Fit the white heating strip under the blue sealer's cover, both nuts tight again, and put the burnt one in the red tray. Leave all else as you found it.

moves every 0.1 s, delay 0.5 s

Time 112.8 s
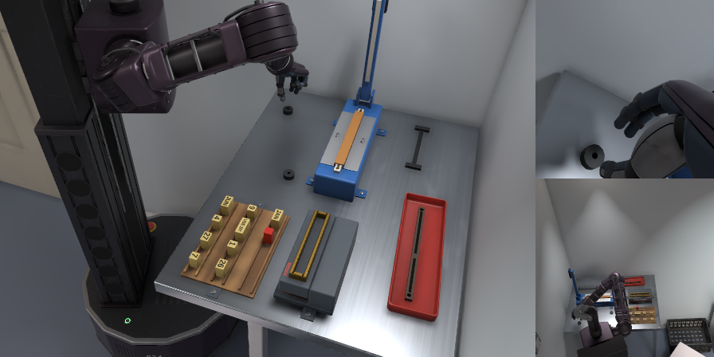C543 R505679516500600500563500577032t512517604i520562605m505562605r492534556l482533550e492599440

R499514500e505511502
R499515501
R499513500
R499510501t500505500i500496500m500495500
R499506501
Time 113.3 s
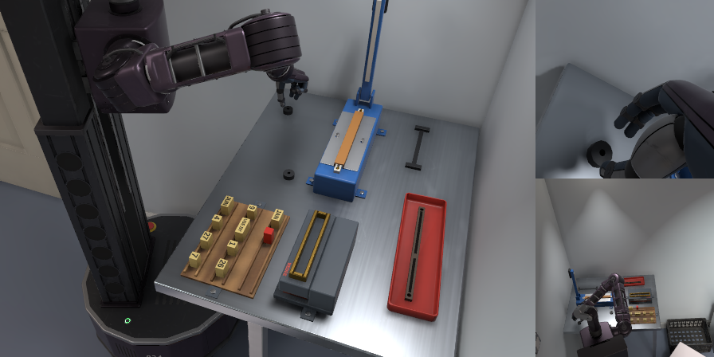C543 R505685516500600500563500577032t512517604i520562605m505562605r492534556l482533550e495604440

R499504501t500505500m500495500
R500502500t500504500i500496500m500495500
R500501500t500504500
Rt500499500i500496501m501500500
Rt500504499i499500500m500498499
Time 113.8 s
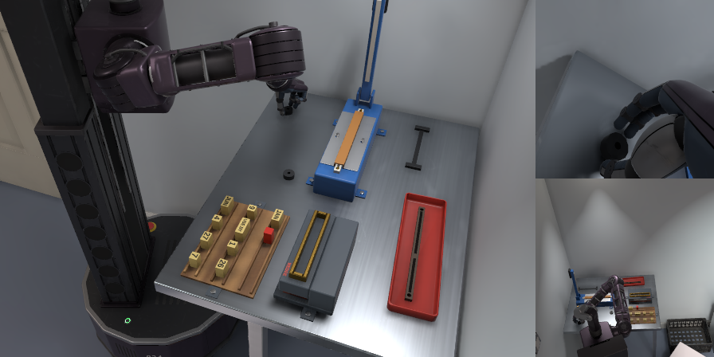C543 R505691516500600500563500577026t512520604i520559605m505559605r492534556l482533550e497610441

Rt501512497i499497499m500494498r500500498l500500498
R499499501t502518495i499495498m499491497
R499498501t501513496m500493497r500500497
R500495501t501513496m500492497l500500498
R500491501i499494498r499500498
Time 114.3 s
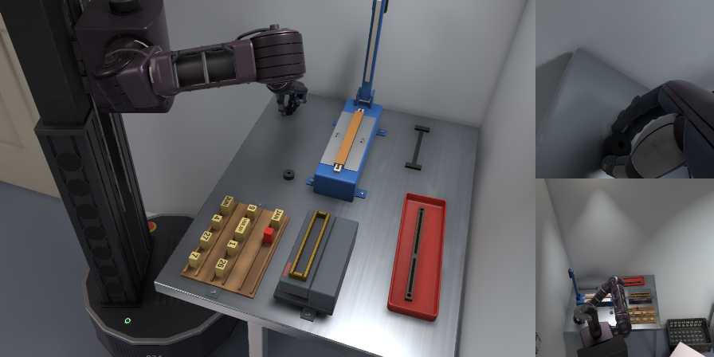C543 R505691516500600500563500577022t512521605i520555606m506556605r492534556l482533550e497611441

R499488501r499500498l501500498
R499484501
R499475501r500500498l500500498e490474500
R499462501e483461501
R503455496500500498500
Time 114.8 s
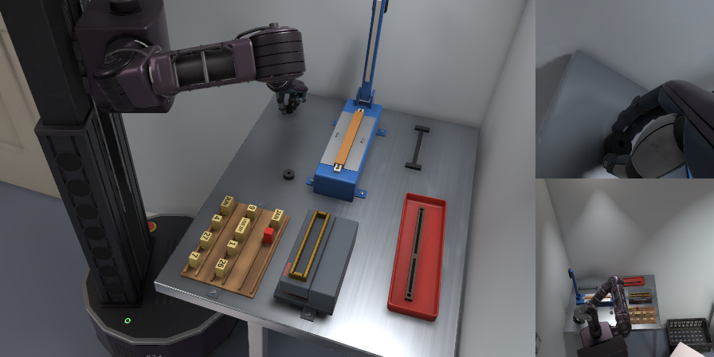C543 R505689516500600500563500577019t513524604i520555605m505556605r492534552l482533547e496609440

R510456487502500495500r500501498l500501498
R518467475504499490500
R525480466506499486500
R530491460506499485500
R532496459504500487500r500501499l500501499
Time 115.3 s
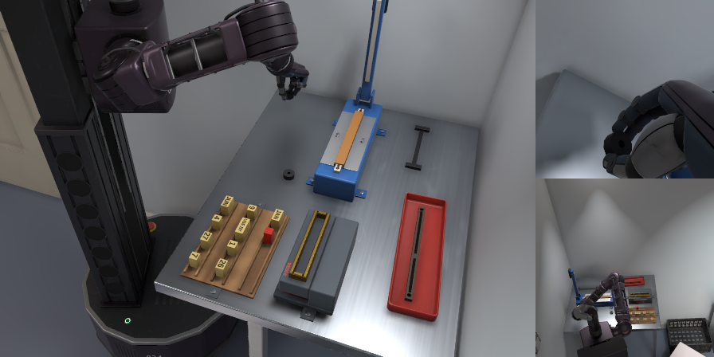C543 R506674515501600501564499577019t513524604i520555605m505556605r492534550l482533545e490594439

R532497459501500491500t501514496m499491497
R532499460498499496500t501516495i499493498e485507476
R530501465497499501500t501518494m500489496r500501499e488498487
R525503472497500505500i499492498e494490501
R521502477496500507500t501518494e497485509
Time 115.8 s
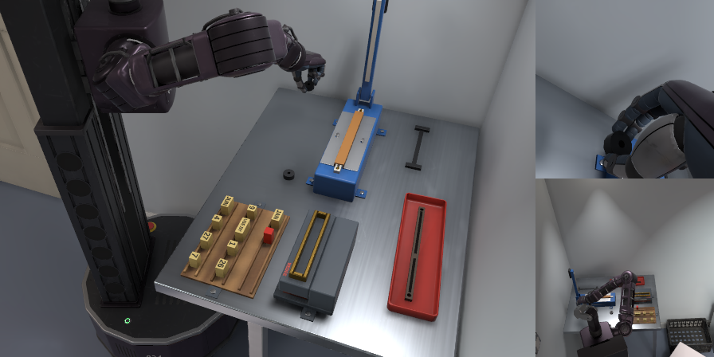C543 R518664500520597509560480577019t513524604i520555605m505556605r492535548l482534543e483595421

R521501478496500508500e501499502
R525502475496500510500e507528487
R528505469496499514500
R522507473497499513500
R513506485498499508500
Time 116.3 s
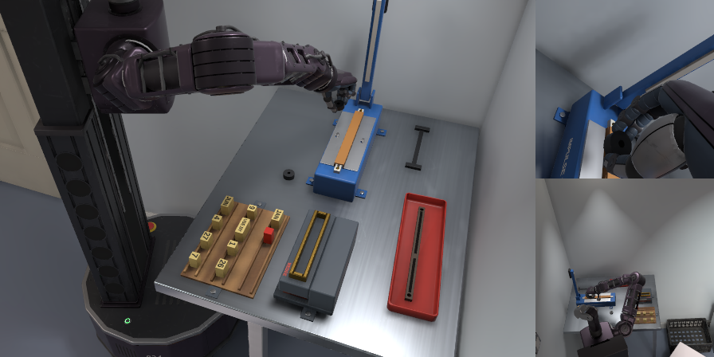C543 R534665481519598506560484578019t513524604i520555605m506555605r492536547l481535542e477595412

R505504495
hold
hold
hold
hold
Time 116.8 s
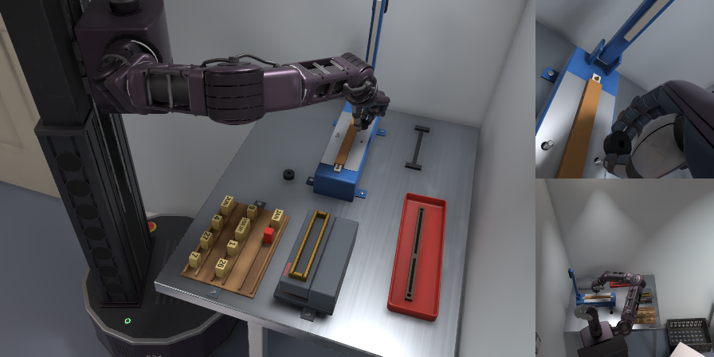C543 R545667468500600500561499579018t512524604i520555605m506555605r492536547l481535542e481608409

R499504501
R499510501
R499512501
R499509501
R499506501
R499505501
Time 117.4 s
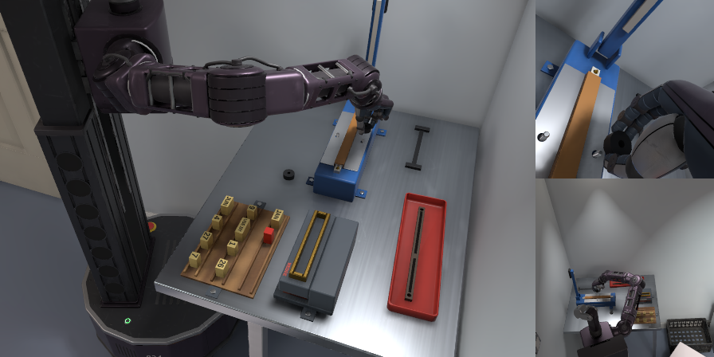C543 R546669467500600500561500579018t512524604i520555605m506555605r492536547l481535542e482609409

R499504501
R499504501
R499503501
R499502501
hold
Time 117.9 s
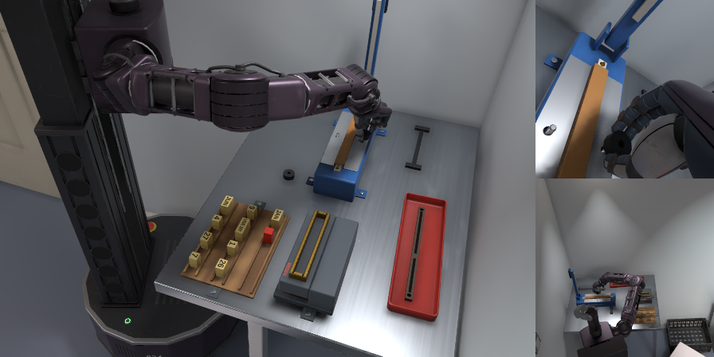C543 R546673467500600500561500579018t512524604i520555605m506555605r492536547l481535542e482611409

hold
R499500501500504500500t501509498i499496499m499495498
R499500501500507500500t500501500i500500501m500499500
R500500501500506500500t500498500i500502500m500502500
R500499501500502500500t500496500i500504500m501504500e500503499
R500495501500496500500t501494500i500507500m500507500r500500501l500500501
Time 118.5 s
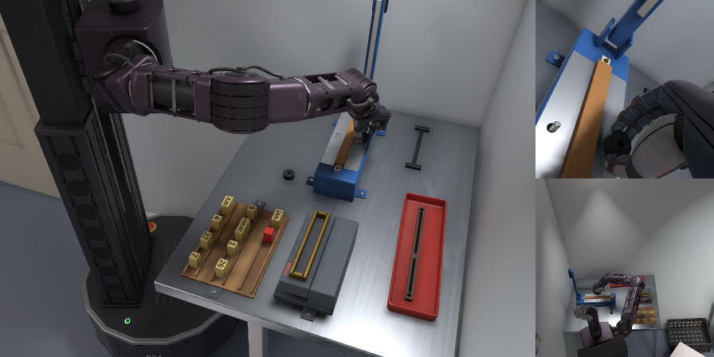C543 R546675467500600500561500579018t512524604i520554605m506555605r492536547l481535542e483612409

R499492503500493500500t501494500r500497503l501498504
R499493519500494500500t501497500i500503500m500503500r500499504l500499503
R500498533t500499500r500498504l501498505
R506503528t500501500r500500505l500500503
R513507512
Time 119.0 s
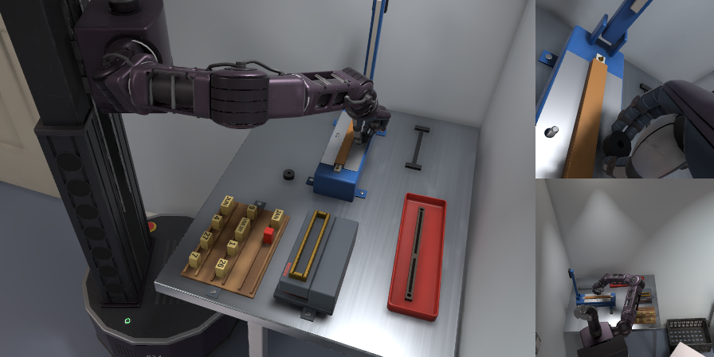C543 R546675467500600500566500575025t512520604i520557605m506558605r492536547l481535542e482612409

R514506496l500500501
R511504488r500500502l500500501
R508502483
R504502481t494495501l500500501
R496502480t492489501l501499501e492500488
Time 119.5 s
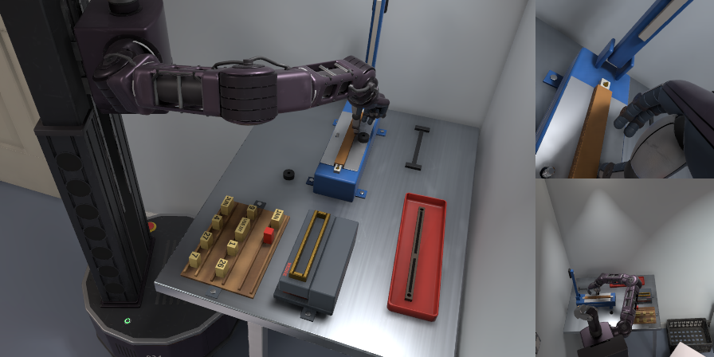C543 R547674477500600500560500580034t513516604i520562605m506562605r492534553l482533548e487613415

R487502483t493485502
R482502493t497481502
R481499505t501486501
R486494516t503498500
R491493520t503504500
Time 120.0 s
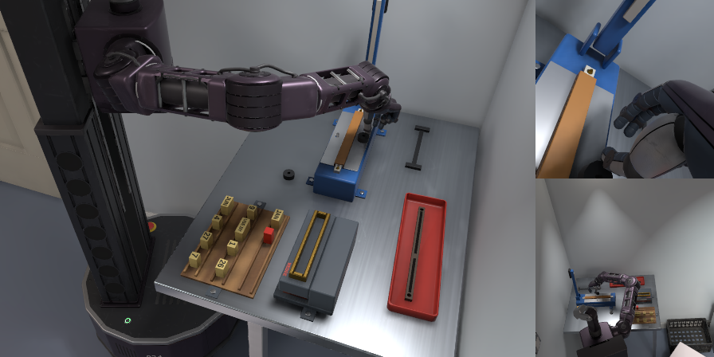C543 R552675472500600500561499579021t514528603i520562605m506562605r492534555l482533549e487616413

R504498519t503506500
R515504515t502505500
R518506504t501505500
R515505492t498505500
R509502484t495502500
